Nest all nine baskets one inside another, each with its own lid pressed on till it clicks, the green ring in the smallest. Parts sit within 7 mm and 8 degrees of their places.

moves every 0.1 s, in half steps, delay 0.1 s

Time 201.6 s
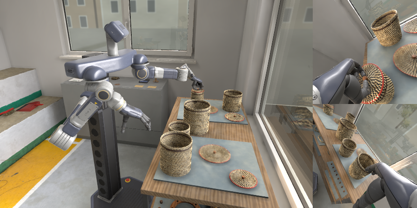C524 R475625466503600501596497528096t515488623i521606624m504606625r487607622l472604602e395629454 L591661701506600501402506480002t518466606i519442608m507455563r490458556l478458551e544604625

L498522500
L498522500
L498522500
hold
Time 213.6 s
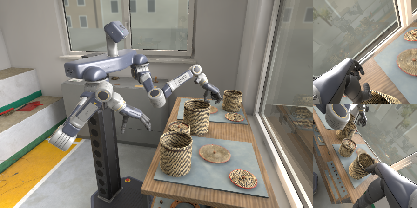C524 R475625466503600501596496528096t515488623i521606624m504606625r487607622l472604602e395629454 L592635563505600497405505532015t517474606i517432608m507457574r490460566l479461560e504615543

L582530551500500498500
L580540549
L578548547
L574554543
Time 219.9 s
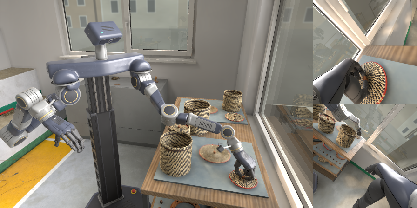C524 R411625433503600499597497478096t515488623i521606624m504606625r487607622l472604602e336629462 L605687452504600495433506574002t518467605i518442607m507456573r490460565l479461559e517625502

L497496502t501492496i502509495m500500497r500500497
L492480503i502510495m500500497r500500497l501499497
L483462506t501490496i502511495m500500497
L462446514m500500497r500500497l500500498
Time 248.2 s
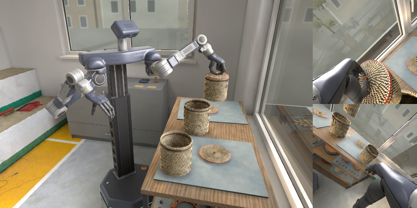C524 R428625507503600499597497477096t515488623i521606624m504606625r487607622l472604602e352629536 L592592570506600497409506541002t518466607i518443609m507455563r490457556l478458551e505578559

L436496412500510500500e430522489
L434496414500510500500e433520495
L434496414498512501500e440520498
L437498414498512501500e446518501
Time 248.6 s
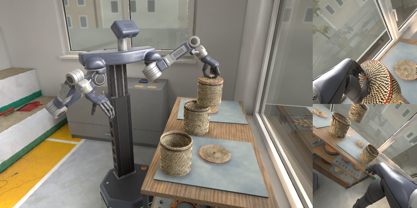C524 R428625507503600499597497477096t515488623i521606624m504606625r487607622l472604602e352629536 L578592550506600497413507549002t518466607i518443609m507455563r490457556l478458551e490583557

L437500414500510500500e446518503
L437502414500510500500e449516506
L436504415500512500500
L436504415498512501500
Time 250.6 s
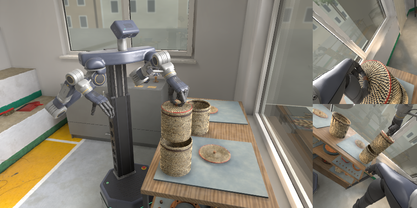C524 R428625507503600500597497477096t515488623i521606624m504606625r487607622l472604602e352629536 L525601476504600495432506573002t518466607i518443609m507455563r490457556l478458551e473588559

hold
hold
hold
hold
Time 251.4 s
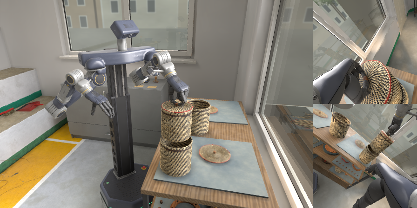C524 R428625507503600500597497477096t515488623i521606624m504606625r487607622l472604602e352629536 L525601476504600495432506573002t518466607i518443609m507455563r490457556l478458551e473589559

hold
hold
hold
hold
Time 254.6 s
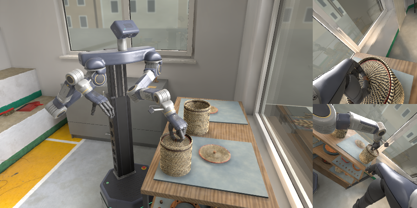C524 R428625507503600499597497477096t515488623i521606624m504606625r487607622l472604602e352629536 L526649477504600494432507573002t519466607i518443609m507455563r490457556l478458551e467618565

Lt500502500i500498500
Lt500504501i499497500
L499496503t500505501i499496500
L499492503t499506501i499493499m500501505r500502504l501502502
L502484503t499501499m500502507l501503503
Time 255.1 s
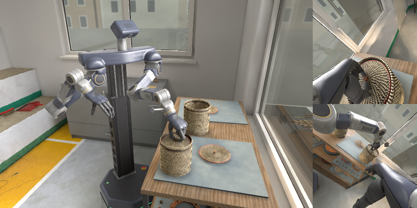C524 R428625507503600499597497477096t515488623i521606624m504606625r487607622l472604602e352629536 L525649476504600494432507573010t518472608i518438609m507455564r490457556l478459551e468617565

L502478503i500497499m500502508r500502507l500501504
L500476504m499500506r500500504l500501503
L500476504m499499504r500500503l500500502
L499480503m500499503r500500502l500500502
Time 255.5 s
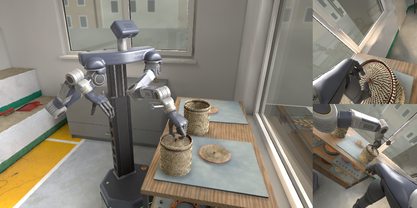C524 R428625507503600500597497477096t515488623i521606624m504606625r487607622l472604602e352629536 L526644477504600494432507573011t518471606i518434608m506457572r490459562l478461556e468615564

L501486502m500500502r500500502l500500502
Lr500500502
Lr500500502l501500502
L500498504
Lr500501501l501500502
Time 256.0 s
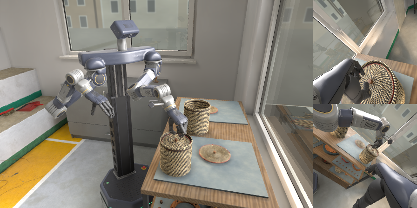C524 R428625507503600500597497477096t515488623i521606624m504606625r487607622l472604602e352629536 L526642477504600494432507573010t518471606i518434608m506457574r490459565l479461559e468614564

L500496504t500503500i500497500r500501501
L507484515
L515470528e490484499
L529470550500502500500
L543478572
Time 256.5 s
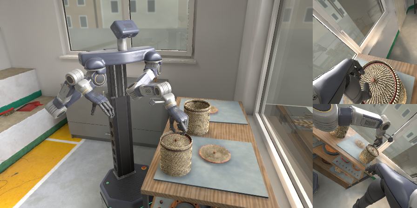C524 R428625507503600500597497477096t515488623i521606624m504606625r487607622l472604602e352629536 L528638480504600494432507573014t518474606i518432608m506457574r490460566l479461560e465612564

L550492584500502500500
L551500586502504499500
L552506583e499508503
L549510583
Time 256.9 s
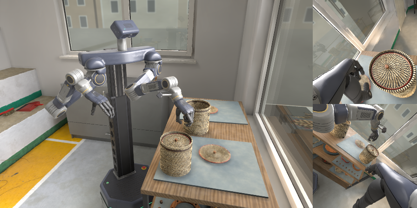C524 R428625507503600500597497477096t515488623i521606624m504606625r487607622l472604602e352629536 L539637498504600494434507575015t518474606i518432608m506457574r490460566l479461560e464616566

L548516581501502502500
L547520579
L539518563502502499500
L526514545
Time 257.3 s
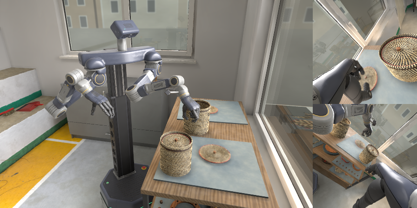C524 R428625507503600500597497477096t515488623i521606624m504606625r487607622l472604602e352629536 L549641515504600495435507576015t518474606i518432608m506457574r490460566l479461560e466619567

L513506525
hold
hold
hold
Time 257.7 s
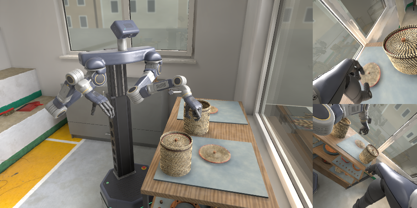C524 R428625507503600499597497477096t515488623i521606624m504606625r487607622l472604602e352629536 L551642519504600495436507576015t518474606i518432608m506457574r490460566l479461560e467620567

hold
hold
L501500502
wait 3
B502497504
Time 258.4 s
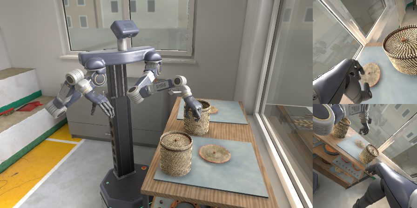C524 R428625507503600499597497477096t515488623i521606624m504606625r487607622l472604602e352629536 L551642518504600495436506576015t518474606i518432608m506457574r490460566l479461560e467620567

B510488515
B520476530
B528466543
B534460551
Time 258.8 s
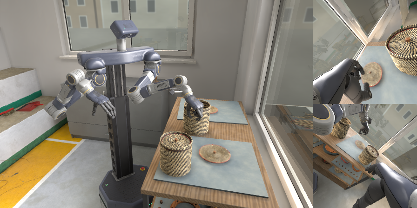C524 R432625499503600499599496484096t515488623i521606624m504606625r487607622l472604602e356629517 L555642519505600495431507572015t518474606i518432608m506457574r490460566l479461560e468620558

B536458554
B534461551
B527469542
L503498514498500501500 B518479528
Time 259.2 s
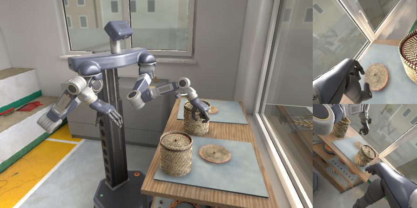C524 R445626475504600501600496499096t515488623i521606624m504606625r487607622l472604602e367629485 L563642513505600497421506560015t518474606i518432608m506457574r490460566l479461560e471620541

B508491513
hold
hold
hold
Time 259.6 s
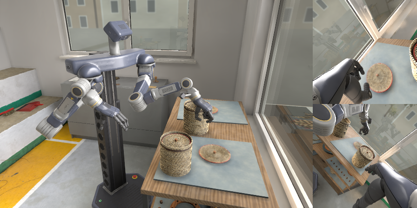C524 R449625472503600500600497503096t515488623i521606624m504606625r487607622l472604602e369629480 L566642515505600496418506557015t518474606i518432608m506457574r490460566l479461560e472620539

hold
hold
hold
hold
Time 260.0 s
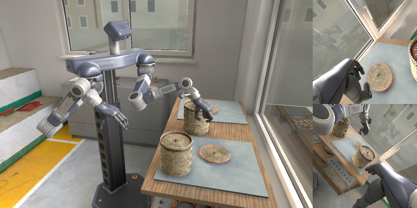C524 R449626471503600501600497503096t515488623i521606624m504606625r487607622l472604602e369629480 L565643514505600497418506558015t518474606i518432608m506457574r490460566l479461560e472620539

hold
R499498504 L506492527
L513486550500502500500
L521478575
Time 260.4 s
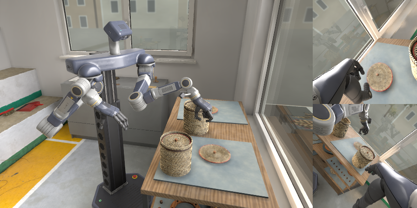C524 R449625472503600500600497503096t515488623i521606624m504606625r487607622l472604602e369629480 L566641518505600496418506558015t518474606i518432608m506457574r490460566l479461560e474620539

L526474590500502500500e548482492
L529472600500502500500e553476490
L529474602500504500500e565476493
L529478602e575478498
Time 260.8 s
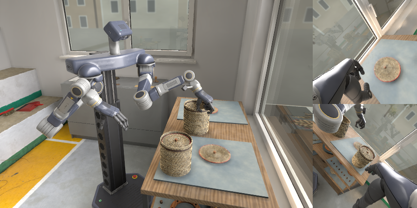C524 R449625472503600500600497503096t515488623i521606624m504606625r487607622l472604602e369629480 L572636537506600496420507559015t518474606i518432608m506457574r490460566l479461560e485616537

L529484602501502502500e581480504
L529492602500502500500e583484512
L528498604500502500500e585486518
L528500604500502500500e590488527
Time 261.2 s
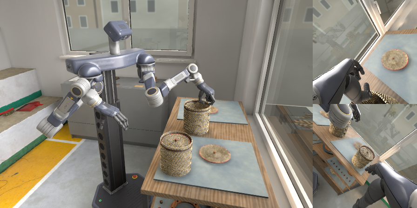C524 R449626472503600500600497503096t515488623i521606624m504606625r487607622l472604602e369629481 L579633559506600496421507561015t518474606i518432608m506457574r490460566l479461560e503612539

L530498604498504501500e594486534
L530500604e595486544
L530500604501502502500e591482549
L530500604e585456551
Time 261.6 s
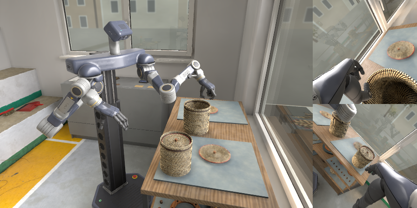C524 R449626472504600500600496503096t515488623i521606624m504606625r487607622l472604602e369629481 L585633581505600496422507562015t518474606i518432608m506457574r490460566l479461560e524609549

L528504604500502500500e576438550
L526516599499504498500e568464558
L525530595e564496570
L526546590502502499500e553516569
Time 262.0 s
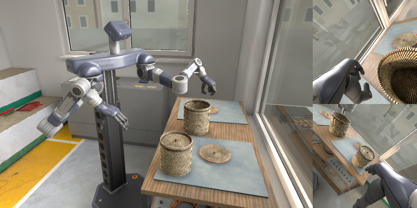C524 R449625472503600500600496503096t515488623i521606624m504606625r487607622l472604602e369629481 L591636603505600495424507564015t518474606i518432608m506457574r490460566l479461560e540601562

L524558585502502499500e545524570
L521562581500502500500
L521564581500502500500
L521564581
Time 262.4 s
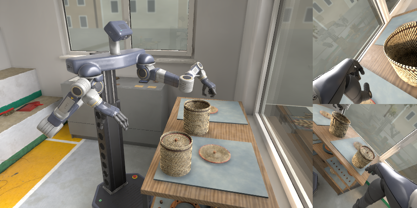C524 R449625472503600500600497503096t515488623i521606624m504606625r487607622l472604602e369629481 L597649621504600495425506566015t518474606i518432608m506457574r490460566l479461560e549607578

L521564581499502498500e524524576
L520564580e520520580
L522562579502502499500e513526582
L522562579502502499500e508524586
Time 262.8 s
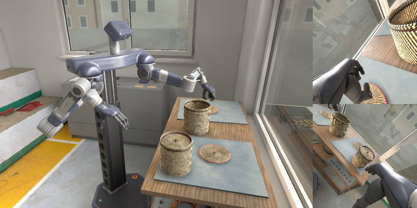C524 R449625472503600500600497503096t515488623i521606624m504606625r487607622l472604602e369629480 L602663639504600495426507567015t518474606i518432608m506457574r490460566l479461560e553612596

L520560578501502497500
L516548564501502497500
L510534545
L505516522
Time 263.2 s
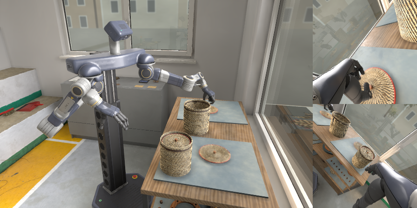C524 R449625472503600500600497503096t515488623i521606624m504606625r487607622l472604602e369629481 L606675654504600495427506568015t518474606i518432608m506457574r490460566l479461560e553616613

L500504506
hold
L498498501500500500500
L498498501
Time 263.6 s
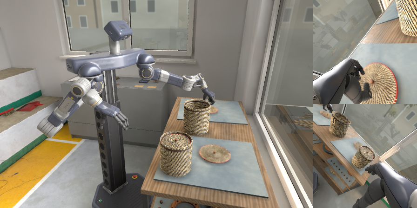C524 R449625472503600500600497503096t515488623i521606624m504606625r487607622l472604602e369629481 L607677655504600496427506568015t518474606i518432608m506457574r490460566l479461560e553617614

hold
hold
hold
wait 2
L497498499
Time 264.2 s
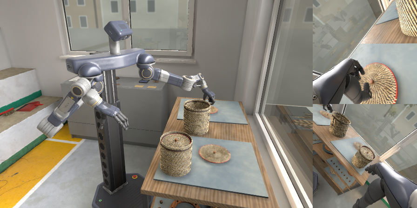C524 R449625472503600500600497503096t515488623i521606624m504606625r487607622l472604602e369629481 L607677655504600495427506568015t518474606i518432608m506457574r490460566l479461560e553616614

hold
L497498499
hold
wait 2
L498514501
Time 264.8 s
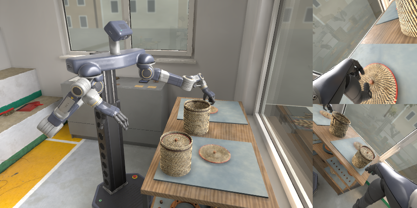C524 R449625472503600500600497503096t515488623i521606624m504606625r487607622l472604602e369629481 L607677655504600495427506568015t518474606i518432608m506457574r490460566l479461560e553616613

L498528501t500496500i500505500
L499534503t500495500
L501532502i500505500
L498530501i501506500
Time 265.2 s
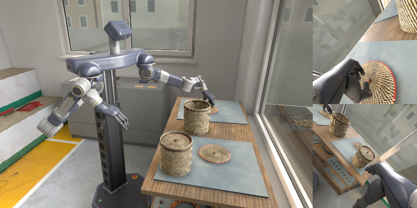C524 R449625472503600500600497503096t515488623i521606624m504606625r487607622l472604602e369629481 L607684655504600495427506568008t518470606i518436608m506457574r490460566l479461560e552620615

L497526499i501506500
L498514501t500499500i501506500
L498504501t500498500i501506500
Lt500497500i500501499
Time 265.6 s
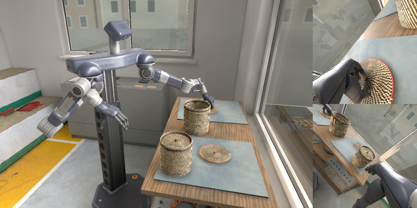C524 R449625472503600500600497503096t515488623i521606624m504606625r487607622l472604602e369629481 L607687655504600495427506568004t518468606i519442609m506457574r490460566l479461560e551621616

Lt500496500
Lt500498499i500504498m500500499r500500499l500500499
Lt500495497i501508496m500500497r500500497l500500497
Lt501493496i502512494
Li502510495m500500497r500500497
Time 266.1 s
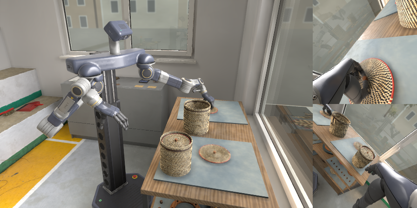C524 R449625472503600500600497503096t515488623i521606624m504606625r487607622l472604602e369629481 L607687655504600495427506568002t517466606i518443608m506457572r490460564l479461557e551621616

L497496499t501491496i502511495m500500497r500500497l501499498
L496474493i502512494m500500497r500500497l501499498
L491448486t501492496i502510495m500500497r500500497l501499498
L484426467500498500500t500495497i501507496m500500497r500500497l500500498
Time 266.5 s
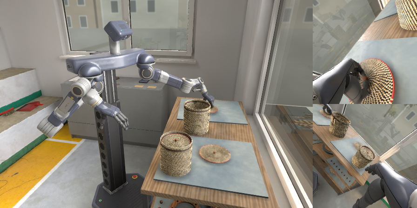C524 R449625472503600500600497503096t515488623i521606624m504606625r487607622l472604602e369629481 L606682654504600495427506568002t518467606i518443608m506457568r490460561l479460555e552620612

L476414449t500496498i501506497m500500497l500500498
L472410437500498500500t500495497i501507496m500500497r500499497l500500498e506466417
L471412434500498500500t501494497i502508496m500500497l500499498
L469414434498498501500t501492496i502509495m500499498
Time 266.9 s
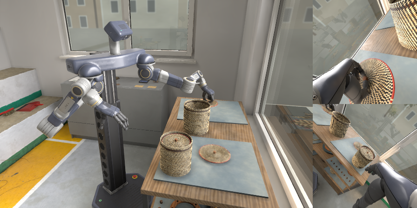C524 R449625472503600500600497503096t515488623i521606624m504606625r487607622l472604602e369629480 L601663641505600496426507567002t518467607i518443609m506457565r491459558l479460552e553614595

L470414436499498503500t501491495i502510494m500499498r499499499l500499499
L470414436499498503500t501490495i502511494l500499499e488464433
L469414434500498500500t501490494i502511493m500499499r499499499e484446429
L467422428500498500500r500499499e478420423
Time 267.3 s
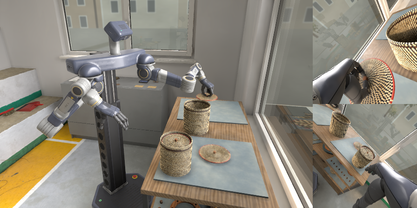C524 R449625472503600500600497503096t515488623i521606624m504606625r487607622l472604602e369629480 L595645627505600496425507565002t518466606i521443609m506455563r490458557l478458551e550605580

L465436421r500498499e465408414
L460458412499498503500e447412412
L456476405499496503500e429430405
L455490401e420468410
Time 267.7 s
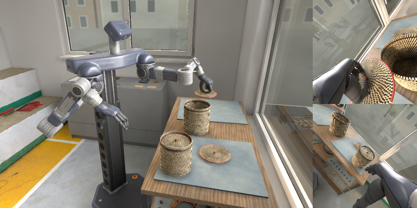C524 R449625472503600500600497503096t515488623i521606624m504606625r487607622l472604602e369629481 L587635607505600496423507564002t518466606i519443609m506455562r490457556l478458551e539587560

L455496401500498500500e411494417
L457498400500498500500e399504418
L457498400501498502500e392506429
L455498403501498502500e384508437
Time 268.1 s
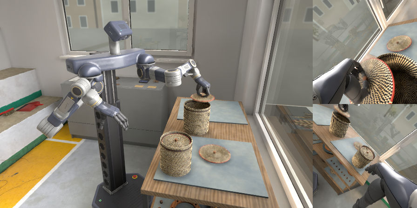C524 R449626472503600500600497503096t515488623i521606624m504606625r487607622l472604602e369629480 L577635585505600496422506562002t518466606i519443609m506455562r490457556l478458551e517587543

L455498403500498500500
L457498402
L457500400498498501500
L457500400t501491495i501510494
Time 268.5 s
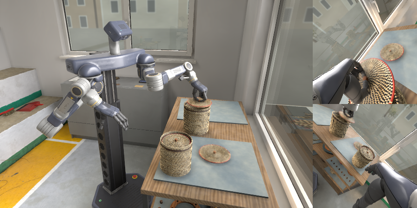C524 R449625472503600500600497503096t515488623i521606624m504606625r487607622l472604602e369629480 L567635563505600496421506561002t518466606i519443609m506455562r490457556l478458551e490591534

L457500402500498500500t501493496i501509495
L457500402500498500500t501491495i501510494
L457500402500498500500t501492496i501509495e395516514
L457500402500496500500t501494497i501508496e408510520
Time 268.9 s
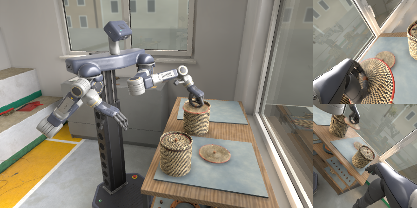C524 R449626472503600500600497503096t515488623i521606624m504606625r487607622l472604602e369629480 L558635540505600497420506560002t518466606i518443609m506455562r490457556l478458551e466596535

L457500402t501496497i501505497e421514522
L457500402497498499500t501495497i501506497e432518523
L457500402497498499500t500496497e448518522
L457500402500498500500i501506497e460512519
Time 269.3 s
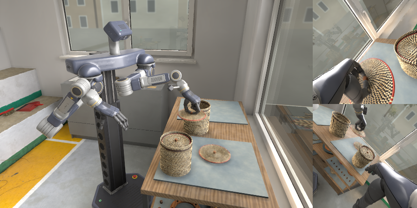C524 R449626472503600500600497503096t515488623i521606624m504606625r487607622l472604602e369629480 L549635518505600496419507558002t518466606i518443609m506455562r490457556l478458551e451599540

L457500402500498500500e471512515
L455500403498496501500e479514513
L455498403e486510509
L457500402500498500500e500506500
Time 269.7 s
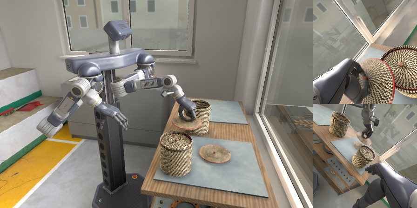C524 R449626472503600500600497503096t515488623i521606624m504606625r487607622l472604602e369629481 L539635496505600496418506556002t518466606i518443609m506455562r490457556l478458551e446601543

L458500406500498500500t500494497i501507496e509506495
L468498422t501493496i502508495e513506494
L475500447497498499500t501492496i502509495e511504495
L488500474t500491495i502510494
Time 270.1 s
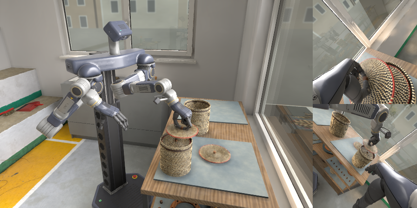C524 R449626471503600500600497503096t515488623i521606624m504606625r487607622l472604602e369629480 L532636478506600497417506555002t518466606i519443608m506455562r490457556l478458551e448602542

Lt500494497i501507496
Lt500496497i501506497
L499498504
hold
